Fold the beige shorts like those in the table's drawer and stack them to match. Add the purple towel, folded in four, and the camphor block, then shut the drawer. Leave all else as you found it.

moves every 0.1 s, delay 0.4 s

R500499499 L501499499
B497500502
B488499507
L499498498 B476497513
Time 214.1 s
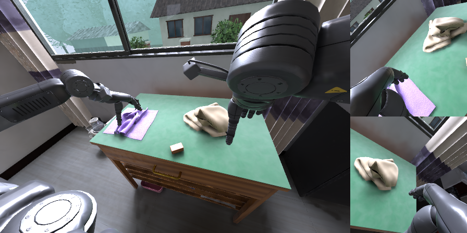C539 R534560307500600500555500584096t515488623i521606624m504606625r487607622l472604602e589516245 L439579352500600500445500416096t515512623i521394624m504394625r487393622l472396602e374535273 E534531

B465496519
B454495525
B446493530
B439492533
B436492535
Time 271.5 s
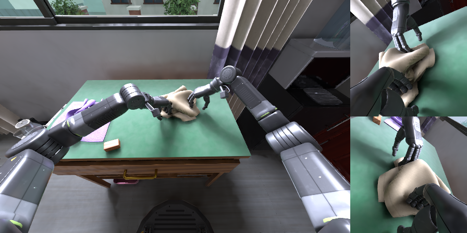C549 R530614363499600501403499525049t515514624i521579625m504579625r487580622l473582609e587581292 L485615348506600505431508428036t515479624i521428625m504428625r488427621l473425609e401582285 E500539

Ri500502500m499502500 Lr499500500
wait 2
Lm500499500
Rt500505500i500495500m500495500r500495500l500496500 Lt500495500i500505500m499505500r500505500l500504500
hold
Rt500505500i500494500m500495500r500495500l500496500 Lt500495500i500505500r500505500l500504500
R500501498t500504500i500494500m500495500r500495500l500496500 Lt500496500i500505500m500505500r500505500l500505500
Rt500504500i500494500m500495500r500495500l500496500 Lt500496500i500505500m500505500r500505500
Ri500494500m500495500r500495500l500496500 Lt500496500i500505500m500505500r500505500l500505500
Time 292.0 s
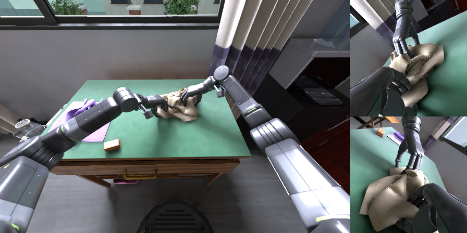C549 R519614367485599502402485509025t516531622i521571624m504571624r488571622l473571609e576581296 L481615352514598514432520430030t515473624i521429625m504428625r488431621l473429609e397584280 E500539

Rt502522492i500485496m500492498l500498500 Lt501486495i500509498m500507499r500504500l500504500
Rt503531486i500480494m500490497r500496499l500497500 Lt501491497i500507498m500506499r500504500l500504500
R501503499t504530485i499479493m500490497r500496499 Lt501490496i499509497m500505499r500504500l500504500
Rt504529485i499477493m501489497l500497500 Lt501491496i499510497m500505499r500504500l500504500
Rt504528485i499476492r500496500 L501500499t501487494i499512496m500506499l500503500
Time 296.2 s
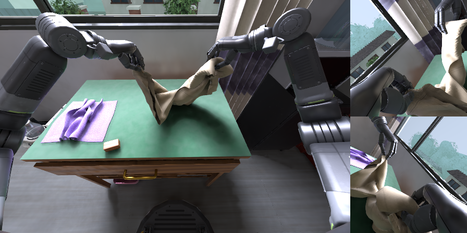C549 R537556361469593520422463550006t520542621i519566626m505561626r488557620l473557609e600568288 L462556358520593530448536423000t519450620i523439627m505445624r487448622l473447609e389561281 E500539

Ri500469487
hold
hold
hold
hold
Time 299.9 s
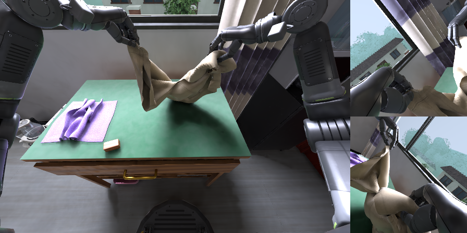C549 R536549360470593522426463556006t521542622i523566627m504561626r488557620l473556609e601565288 L463534359527587541452549427000t518449620i521438627m503445624r487449622l473447609e391555283 E500539

R486501499499500499500 L509454496510500493500
R485501499499500499500 L510454496509500493500
R485501499 L510454495509500494500
R484501498500500499500 L511454494508499495500
R484502498499500499500e492496504 L512455494507499496500e514476506
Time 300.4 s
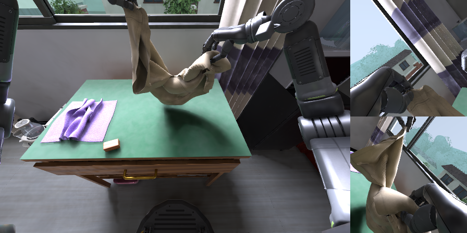C549 R530550360472593522426464556006t521542622i523566627m504561626r488557620l473556609e598564290 L468511359535577554458564436000t518449620i521438627m503445624r487449622l473447609e395547286 E500539

R482503498499500498500 L513455494506500496500
R480504499 L514455494506500496500
R479505498499500499500 L515456494506500496500
R479505499499500499500 L515457494506500496500
R480504499 L514460493506500497500
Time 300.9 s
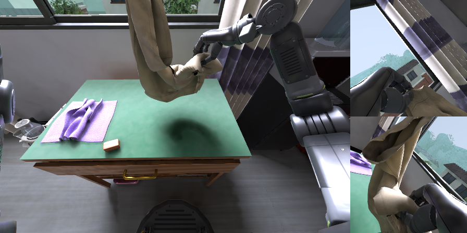C549 R522552360473594520425467557007t521542622i523566627m504561626r488557620l473556609e594564293 L473489357541565564465576445000t518449620i521438627m503446624r487449622l473447609e402538290 E500539

R482504499500500499500 L512465493505500497500
R487503498500501499500 L509473495504500498500
R490502498 L507481496503500498500
L504489497
R498499499
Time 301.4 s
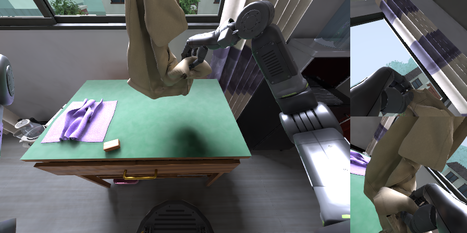C549 R512555360475595518424469557007t521542622i523566627m504561626r488557620l473556609e588564296 L480468356545557569469582452000t518449620i521438627m503446624r487449622l473447609e411526291 E500539

hold
hold
hold
hold
hold
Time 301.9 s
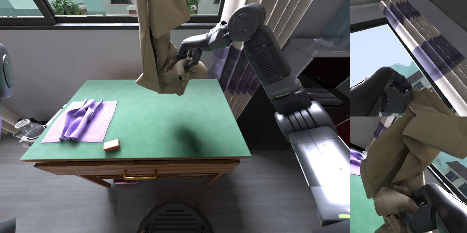C549 R509556359476595518424470558007t521542622i523566627m504561626r488557620l473556609e586564297 L483461355546553571471585455000t518449620i521438627m503446624r487449622l473447609e415522292 E500539

hold
hold
Ri497470488
Rt498523488i497480492m501494496r500504501l498506502
Rt495493501i499501499m500511500r500513502l496518503
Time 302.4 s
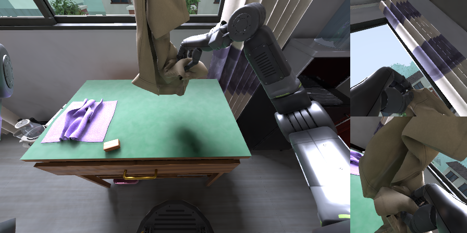C549 R509556359476595518424470558007t521542622i523566627m504561626r488557620l473556609e586564297 L483461355546553571471585455000t518449620i521438627m503446624r487449622l473447609e415522292 E500539

R500499499499500500500t495469503i503518499m500522500r500527502l499525501
Rt495464502i501521499m500520500r500523501l502521499
Rt497466499i501521498m500518499l502514498
Rt499484499i500508500m500508500r500508499l501509498
Rt500497500i500501500
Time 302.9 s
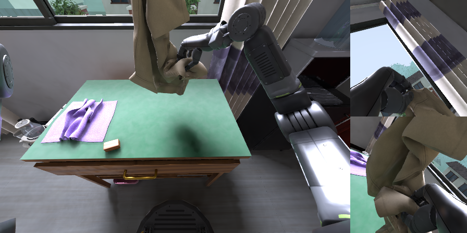C549 R509556359476595518424470558014t519538622i520568626m504567626r488565622l470568612e586564297 L483461355546553571471585455000t518449620i521438627m503446624r487449622l473447609e415522292 E500539

Rt500504501 L500498498
hold
hold
hold
hold
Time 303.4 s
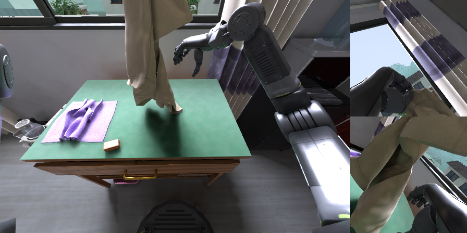C549 R509556359476596517424470558069t515503624i521588625m504587626r488587621l472589609e586564297 L483462355546553571471585455000t518449620i521438627m503446624r487449622l473447609e415522292 E500539

hold
R509493497 L500494497
R520487495 L500490496
R532482492501500499500 L500485495
R537482489 L501484495
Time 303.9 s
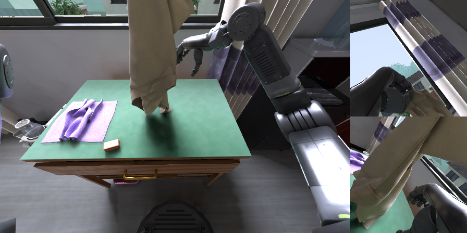C549 R509556359476596517424470558066t515506625i521587625m504587626r488588621l472589609e586564297 L483462355546553571471585455000t518449620i521438627m503446624r487449622l473447609e415522292 E500539

R540486488501499500500 L501483495500500501500
R539492488 L500485496
R539498486501498502500 L499486497501500500500
R539501484502497503500 L499488498
R539505482503497504500 L500488498502500499500
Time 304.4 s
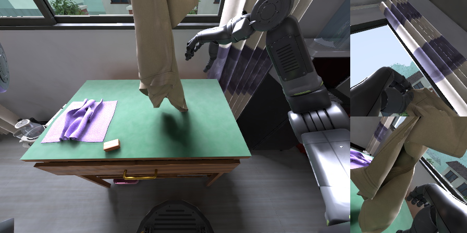C549 R521550357477596518424470558066t515506625i521587625m504587626r488588621l472589609e592562294 L483457354546554571471584455000t518449620i521438627m503446624r487449622l473447609e417519291 E500539

R537508481503497504500e530515472 L500488498
R536512478503496504500 L499489499502500499500
R535516477502496504500 L499490498
R531518478502497504500 L499492498502500498500
R526517481502497503500 L499493498
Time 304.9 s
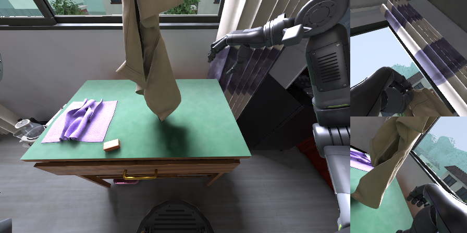C549 R541550350472594521423465554066t515506625i521587625m504587626r488588621l472589609e605566285 L483451353546553571471585456000t518449620i521438627m503446624r487449622l473447609e420514289 E500539

R519514485502498502500 L498495499
R513511488501498501500 L498496498
R506506493500499501500
hold
hold
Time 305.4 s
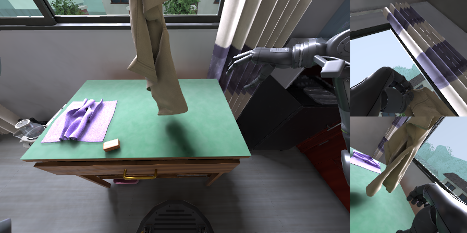C549 R556559340464590523423457547066t515506625i521587625m504587626r488588621l472589609e619574269 L483447354547550572473586458000t518449620i521438627m503446624r487449622l473447609e421512289 E500539

hold
R499499499
hold
hold
R498498499 L497498497
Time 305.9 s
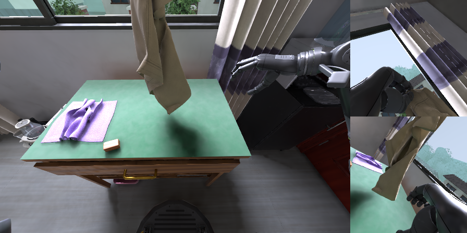C549 R559561338463590523423456547066t515506625i521587625m504587626r488588621l472589609e622576263 L483447353547550572473586458000t518449620i521438627m503446624r487449622l473447609e421512289 E500539

hold
hold
Lm502510495
hold
hold
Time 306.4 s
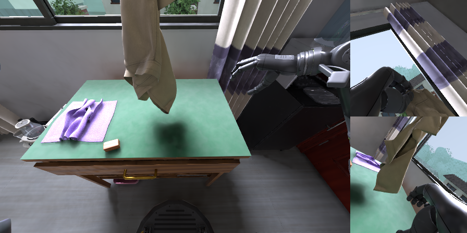C549 R559561338463590523423456547066t515506625i521587625m504587626r488588621l472589609e621576263 L483447353547550572473586458000t518449620i521438627m503446624r487449622l473447609e421512289 E500539

hold
hold
hold
hold
hold
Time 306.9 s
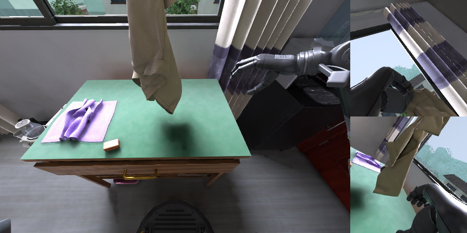C549 R559561338463590523423456547066t515506625i521587625m504587626r488588621l472589609e621576263 L483446353547550572473586458000t518449620i522438627m504446624r487449622l473447609e421512289 E500539

hold
hold
hold
hold
hold
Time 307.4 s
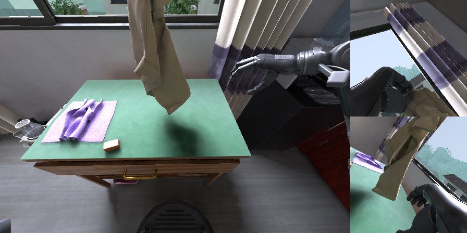C549 R559561338463590523423456547066t515506625i521587625m504587626r488588621l472589609e621576263 L483446353547550572473586458000t518449620i522438627m504446624r487449622l473447609e421512289 E500539

hold
hold
hold
hold
hold
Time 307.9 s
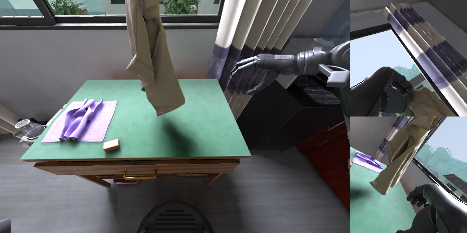C549 R559561338463590523423456547066t515506625i521587625m504587626r488588621l472589609e621576263 L483446353547550572473586458000t518449620i522438627m504446624r487449622l473447609e421512289 E500539

hold
hold
hold
hold
hold
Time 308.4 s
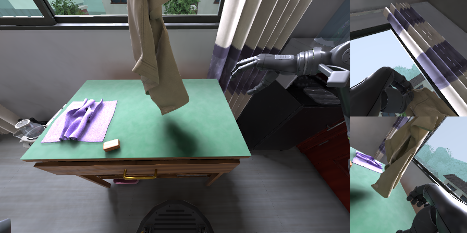C549 R559561338463590523423456547066t515506625i521587625m504587626r488588621l472589609e621576263 L483446353547550572473586458000t518449620i522438627m504446624r487449622l473447609e421512289 E500539

hold
hold
hold
hold
hold
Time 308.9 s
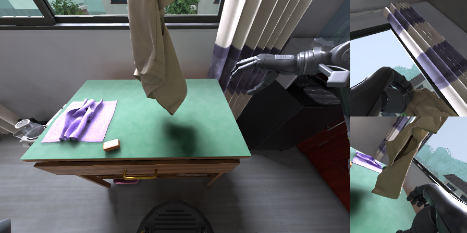C549 R559561338463590523423456547066t515506625i521587625m504587626r488588621l472589609e621576263 L483446353547550572473586458000t518449620i522438627m504446624r487449622l473447609e421512289 E500539

hold
hold
hold
hold
hold
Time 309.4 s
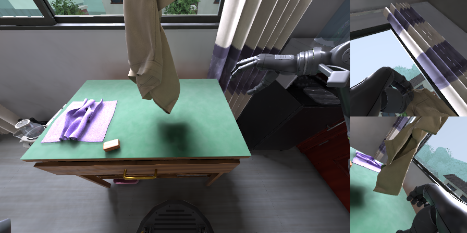C549 R559561338463590523423456547066t515506625i521587625m504587626r488588621l472589609e621576263 L483446353547550572473586458000t518449620i522438627m504446624r487449622l473447609e421512289 E500539

hold
hold
hold
hold
hold
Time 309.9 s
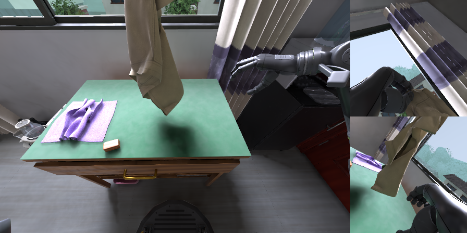C549 R559561338463590523423456547066t515506625i521587625m504587626r488588621l472589609e621576263 L483446353547550572473586458000t518449620i522438627m504446624r487449622l473447609e421512289 E500539

hold
hold
hold
hold
hold
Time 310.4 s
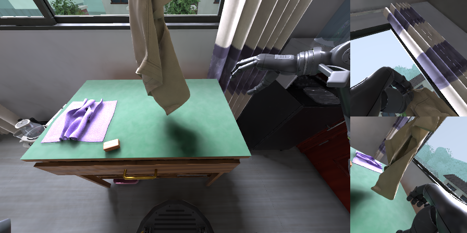C549 R559561338463590523423456547066t515506625i521587625m504587626r488588621l472589609e621576263 L483446353547550572473586458000t518449620i522438627m504446624r487449622l473447609e421512289 E500539

hold
hold
hold
hold
hold
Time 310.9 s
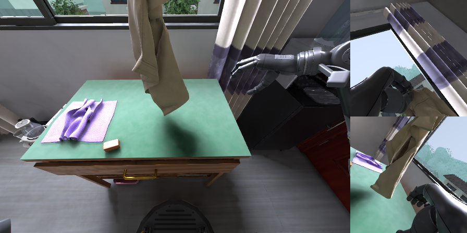C549 R559561338463590523423456547066t515506625i521587625m504587626r488588621l472589609e621576263 L483446353547550572473586458000t518449620i522438627m504446624r487449622l473447609e421512289 E500539

hold
hold
hold
hold
hold
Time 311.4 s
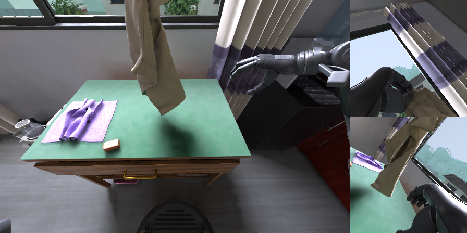C549 R559561338463590523423456547066t515506625i521587625m504587626r488588621l472589609e621576263 L483446353547550572473586458000t518449620i522438627m504446624r487449622l473447609e421512289 E500539

hold
hold
hold
hold
hold
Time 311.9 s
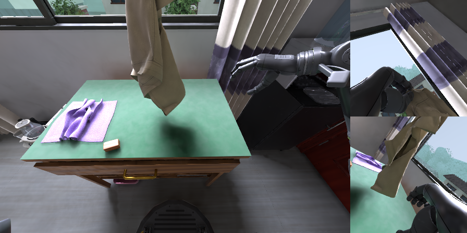C549 R559561338463590523423456547066t515506625i521587625m504587626r488588621l472589609e621576263 L483446353547550572473586458000t518449620i522438627m504446624r487449622l473447609e421512289 E500539

hold
hold
hold
hold
hold
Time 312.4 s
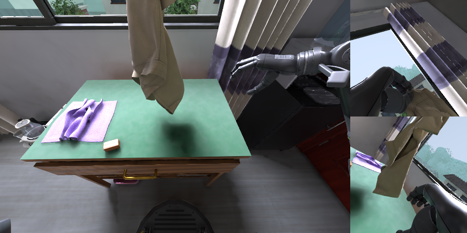C549 R559561338463590523423456547066t515506625i521587625m504587626r488588621l472589609e621576263 L483446353547550572473586458000t518449620i522438627m504446624r487449622l473447609e421512289 E500539

hold
hold
hold
hold
hold
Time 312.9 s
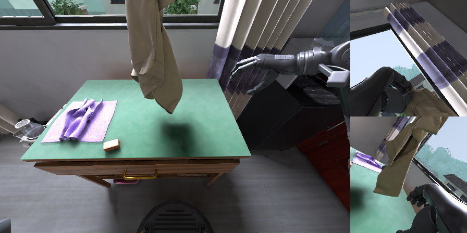C549 R559561338463590523423456547066t515506625i521587625m504587626r488588621l472589609e621576263 L483446353547550572473586458000t518449620i522438627m504446624r487449622l473447609e421512289 E500539

hold
hold
hold
hold
hold
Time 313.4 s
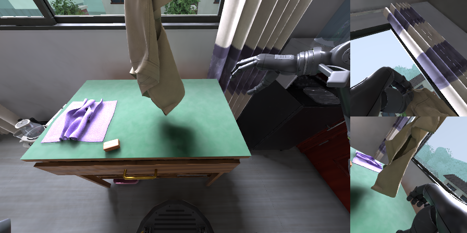C549 R559561338463590523423456547066t515506625i521587625m504587626r488588621l472589609e621576263 L483446353547550572473586458000t518449620i522438627m504446624r487449622l473447609e421512289 E500539

hold
hold
hold
hold
hold
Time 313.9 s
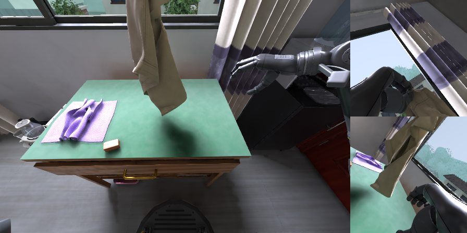C549 R559561338463590523423456547066t515506625i521587625m504587626r488588621l472589609e621576263 L483446353547550572473586458000t518449620i522438627m504446624r487449622l473447609e421512289 E500539

hold
hold
hold
hold
hold
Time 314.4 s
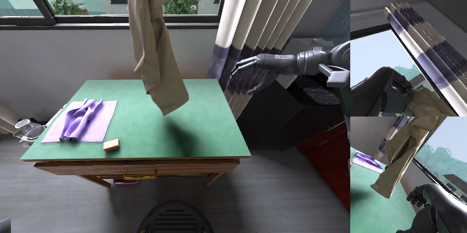C549 R559561338463590523423456547066t515506625i521587625m504587626r488588621l472589609e621576263 L483446353547550572473586458000t518449620i522438627m504446624r487449622l473447609e421512289 E500539

hold
hold
hold
hold
hold
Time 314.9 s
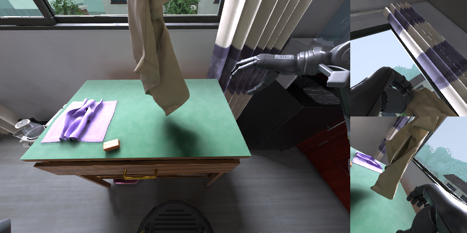C549 R559561338463590523423456547066t515506625i521587625m504587626r488588621l472589609e621576263 L483446353547550572473586458000t518449620i522438627m504446624r487449622l473447609e421512289 E500539

hold
hold
hold
hold
hold
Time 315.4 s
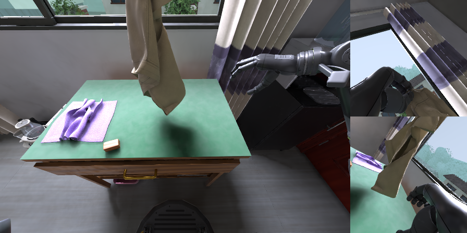C549 R559561338463590523423456547066t515506625i521587625m504587626r488588621l472589609e621576263 L483446353547550572473586458000t518449620i522438627m504446624r487449622l473447609e421512289 E500539

hold
hold
hold
hold
hold
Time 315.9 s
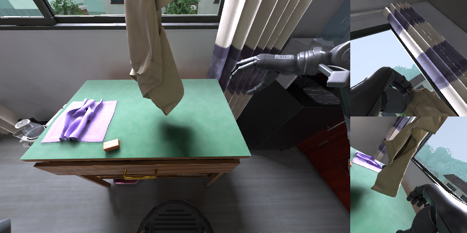C549 R559561338463590523423456547066t515506625i521587625m504587626r488588621l472589609e621576263 L483446353547550572473586458000t518449620i522438627m504446624r487449622l473447609e421512289 E500539

hold
hold
hold
hold
hold
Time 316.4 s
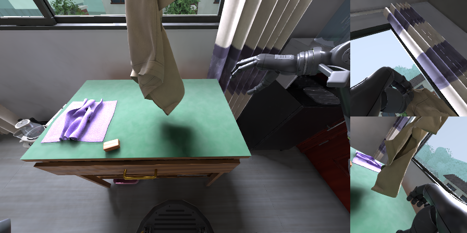C549 R559561338463590523423456547066t515506625i521587625m504587626r488588621l472589609e621576263 L483446353547550572473586458000t518449620i522438627m504446624r487449622l473447609e421512289 E500539

hold
hold
hold
hold
hold
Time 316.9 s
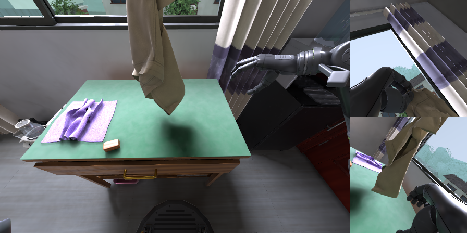C549 R559561338463590523423456547066t515506625i521587625m504587626r488588621l472589609e621576263 L483446353547550572473586458000t519449620i522438627m504446624r487449622l473447609e421512289 E500539

hold
hold
hold
hold
hold
